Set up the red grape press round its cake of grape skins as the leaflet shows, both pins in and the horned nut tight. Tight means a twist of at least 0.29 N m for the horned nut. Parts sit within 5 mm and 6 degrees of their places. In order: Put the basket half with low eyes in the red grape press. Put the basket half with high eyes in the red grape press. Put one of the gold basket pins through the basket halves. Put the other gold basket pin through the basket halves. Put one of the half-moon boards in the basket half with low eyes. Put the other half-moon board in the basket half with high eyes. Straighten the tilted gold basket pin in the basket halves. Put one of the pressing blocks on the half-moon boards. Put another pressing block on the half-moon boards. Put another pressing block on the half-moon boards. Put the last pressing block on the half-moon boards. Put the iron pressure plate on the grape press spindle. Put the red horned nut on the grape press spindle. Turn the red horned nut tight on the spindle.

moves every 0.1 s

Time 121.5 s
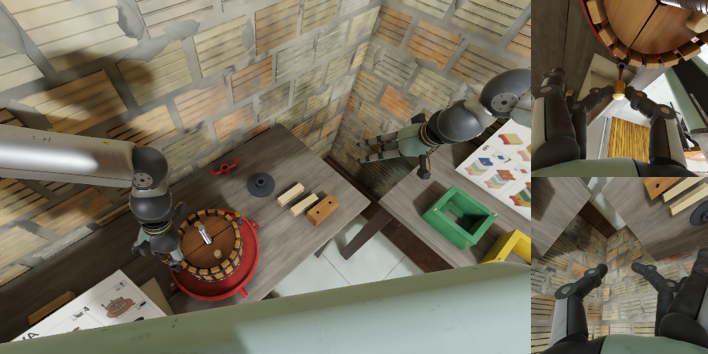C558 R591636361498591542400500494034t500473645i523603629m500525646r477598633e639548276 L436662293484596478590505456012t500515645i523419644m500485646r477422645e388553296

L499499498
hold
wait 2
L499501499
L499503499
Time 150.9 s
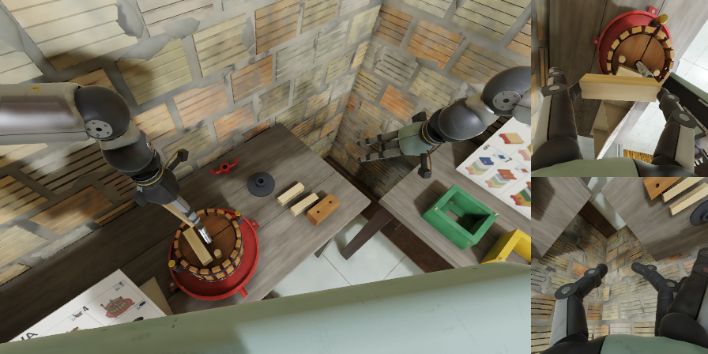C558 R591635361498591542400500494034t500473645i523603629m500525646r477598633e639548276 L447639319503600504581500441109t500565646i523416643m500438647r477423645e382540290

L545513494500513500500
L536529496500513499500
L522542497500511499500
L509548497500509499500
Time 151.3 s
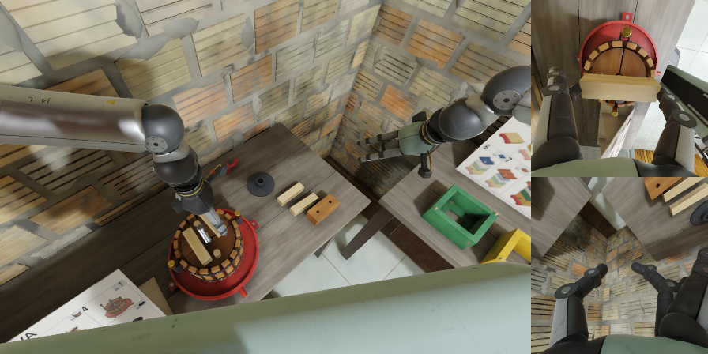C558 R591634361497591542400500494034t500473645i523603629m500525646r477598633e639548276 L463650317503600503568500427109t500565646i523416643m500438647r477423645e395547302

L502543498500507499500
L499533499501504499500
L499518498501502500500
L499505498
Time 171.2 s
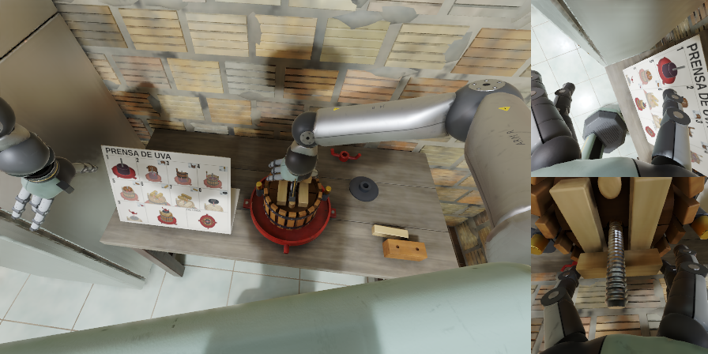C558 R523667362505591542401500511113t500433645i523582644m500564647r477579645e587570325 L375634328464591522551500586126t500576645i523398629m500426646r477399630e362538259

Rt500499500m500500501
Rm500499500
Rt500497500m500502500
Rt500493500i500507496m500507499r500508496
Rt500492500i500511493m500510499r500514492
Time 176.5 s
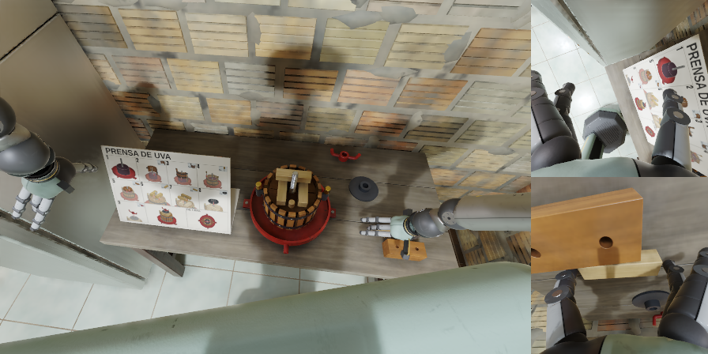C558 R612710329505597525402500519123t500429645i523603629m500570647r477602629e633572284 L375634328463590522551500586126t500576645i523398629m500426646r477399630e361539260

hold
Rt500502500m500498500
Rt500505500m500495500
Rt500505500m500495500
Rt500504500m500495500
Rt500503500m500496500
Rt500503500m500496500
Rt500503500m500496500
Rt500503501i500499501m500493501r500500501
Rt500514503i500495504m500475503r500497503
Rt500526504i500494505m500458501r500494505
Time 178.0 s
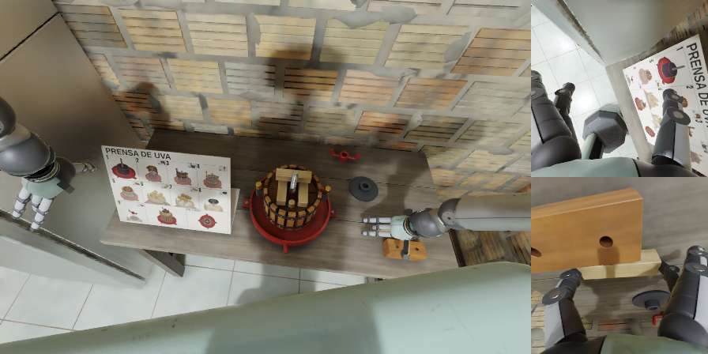C558 R612710329505597525402500519109t500435646i523594637m500562647r477594636e633572284 L375634328463590522551500586126t500576645i523398629m500426646r477399630e361539260

Ri500493505r500493505
Ri500496503r500493504
Ri500497502r500494504
Ri500499500r500495503
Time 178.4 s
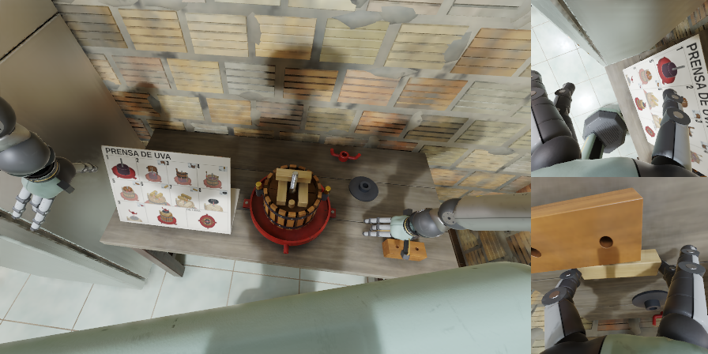C558 R612710329505597525402500519109t500435646i523588641m500562647r477586641e633572284 L375634328463590522551500586126t500576645i523398629m500426646r477399630e361539260

Rr500495502
Ri500499500r500498501
Ri500495502r500498501
R499498499i500494503r500496502
R499491499i500494503r500497501
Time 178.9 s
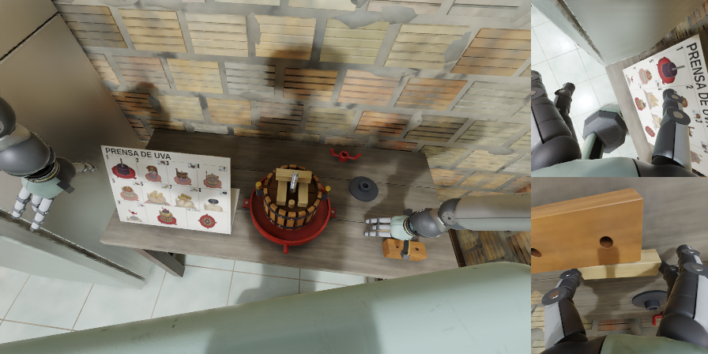C558 R612710329505597525402500519109t500435646i523583642m500562647r477582644e633572284 L375634328463590522551500586126t500576645i523398629m500426646r477399630e361539260

R500481500i500494503
R499469500r500498501
R495460500
R486456500
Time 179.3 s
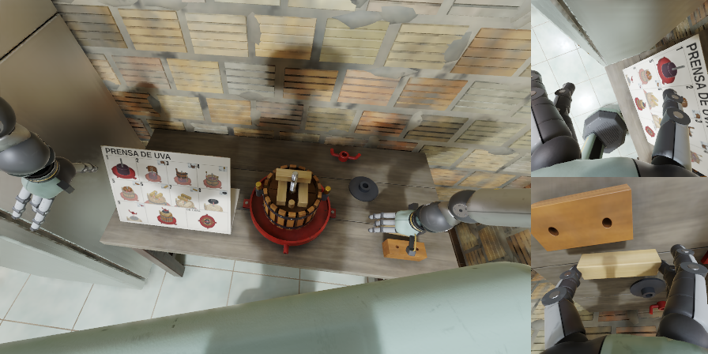C558 R611698329505597526402500519109t500435646i523578645m500562647r477579645e637565278 L375634328463590522551500586126t500576645i523398629m500426646r477399630e361539259

R477456501500499500500
R468460502
R461466502
R456472502499499500500
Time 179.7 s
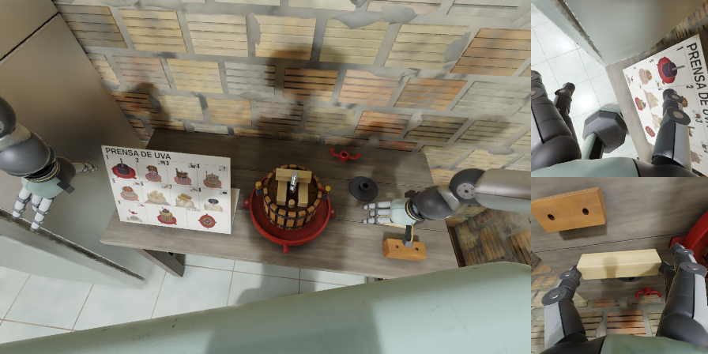C558 R598680330505596526402500518109t500435646i523578645m500562647r477578645e639560275 L375634328463590522551500586126t500576645i523398629m500426646r477399630e361539260

R453476502e489501527
R453479502500499500500
R452480503500499500500
R451481501500499500500
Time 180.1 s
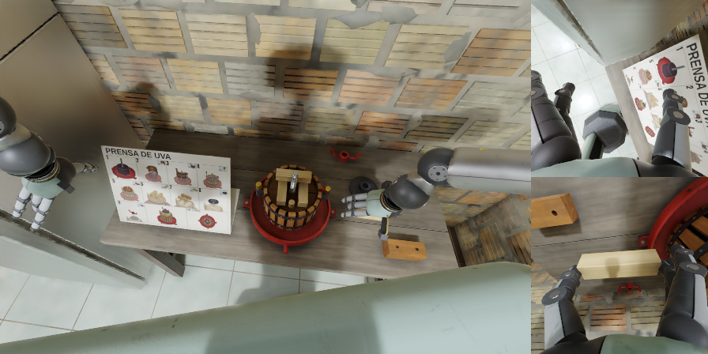C558 R577671331504597526401500516109t500435646i523578645m500562647r477578645e634561287 L375634328463590522551500586126t500576645i523398629m500426646r477399630e361539260

R452482502500499500500
R451483502500499500500e467502545
R451483502499498500500e460499546
R451484503
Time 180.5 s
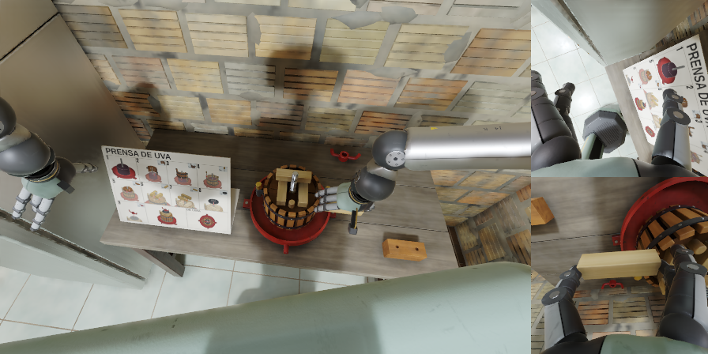C558 R555663333503597526401500514109t500435646i523578645m500562647r477578645e620562306 L375634328463590522551500586126t500576645i523398629m500426646r477399630e361539260

R451485502500499500500
R449487503e445490541
R451490507500499499500e441479540
R455497515e446483531
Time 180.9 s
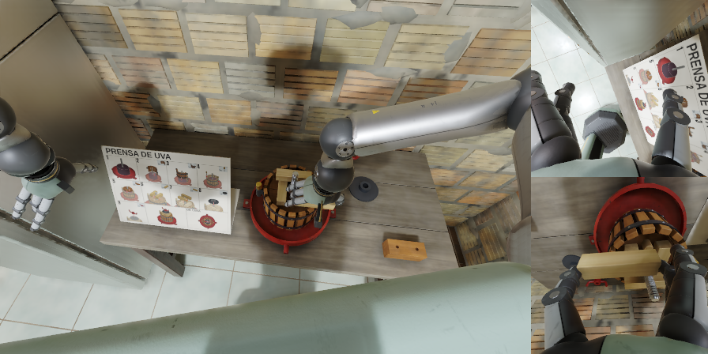C558 R533658335503597526401500513109t500435646i523578645m500562647r477578645e597558323 L375634328463590522551500586126t500576645i523398629m500426646r477399630e361539259

R461506520500499500500
R475513522
R490516521
R500510512
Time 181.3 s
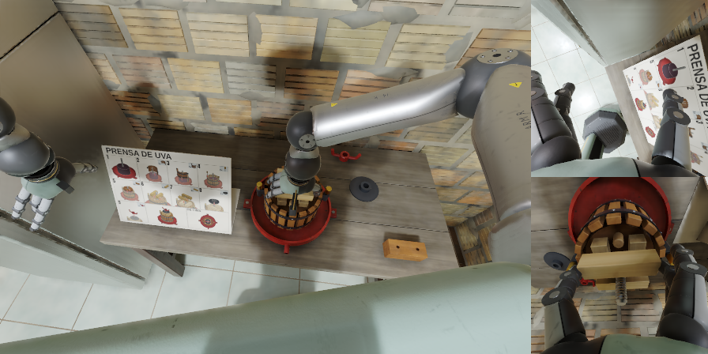C558 R522663344504597525401501512109t500435646i523578645m500562647r477578645e585560328 L375634327464591522551500586126t500576645i523398629m500426646r477399630e362538259

hold
R501499499
hold
R500500499
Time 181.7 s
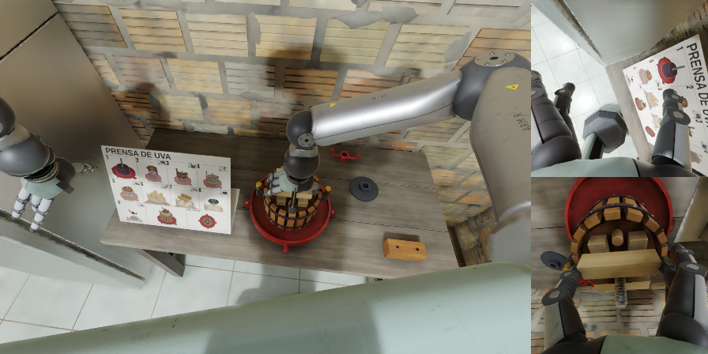C558 R521663345503597526401500512109t500435646i523578645m500562647r477578645e584560328 L375634328463590522551500586126t500576645i523398629m500426646r477399630e362538259

R501504498502499500500
R502507496503499500500
R502507496
R501506498501500500500
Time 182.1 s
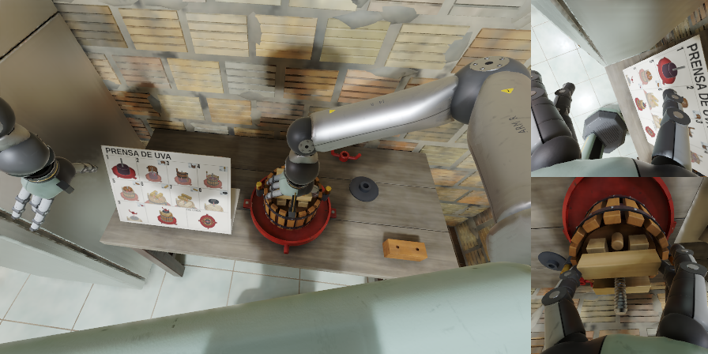C558 R521666344503596528401500511109t500435646i523578645m500562647r477578645e584562328 L375634327464591522551500586126t500576645i523398629m500426646r477399630e362538259

R501504499
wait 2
Rt500515502m500476502
Rt500500501m500500501
Rt500499500m500501500
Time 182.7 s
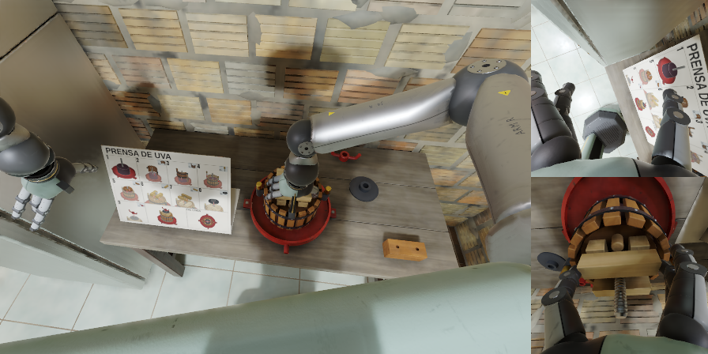C558 R521667345503596528401500511111t500434645i523578645m500563647r477578645e584563328 L375634328464591522551500586126t500576645i523398629m500426646r477399630e362539259

hold
Rt500500501m500499500
Rt500499500m500500501
Rt500496500i500502499m500504500r500502499
Rt500491499i500513493m500510500r500513493
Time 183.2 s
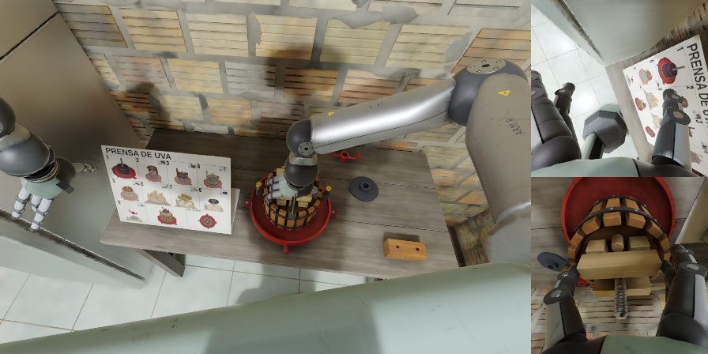C558 R521667344503596528401500511117t500431645i523578645m500566647r477578645e584563328 L375634328464591522551500586126t500576645i523398629m500426646r477399630e362538259

Rt500493500i500516491m500508500r500517490
Rt500496500i500516490r500517489
Ri500513491r500511492
Ri500510493r500509493
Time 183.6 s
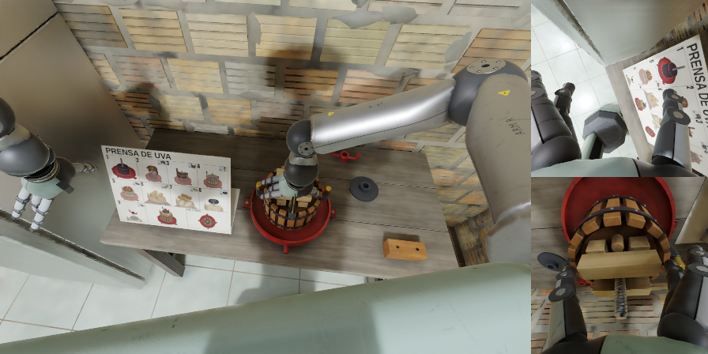C558 R521667344503596528401500511126t500424645i523596635m500574647r477596634e584563328 L375634328464591522551500586126t500576645i523398629m500426646r477399630e362538259

Ri500506495
hold
Ri500502498r500501499
Ri500503497
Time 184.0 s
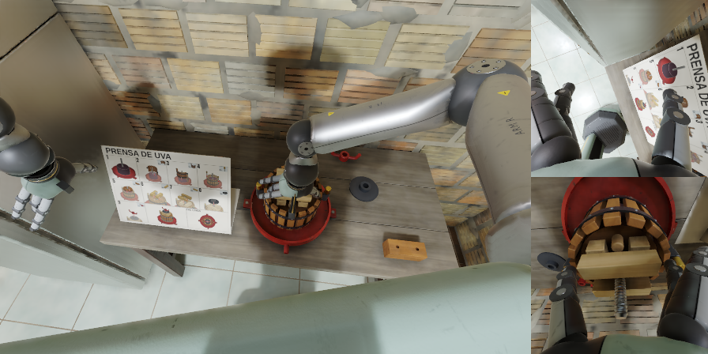C558 R521667344503596528401500511126t500424645i523600632m500574647r477602630e584563328 L375634328464591522551500586126t500576645i523398629m500426646r477399630e362538259

R501492499
R501479499r500502498
R504466499500497498500i500504497e502477502
R508459499500491496500e503463503
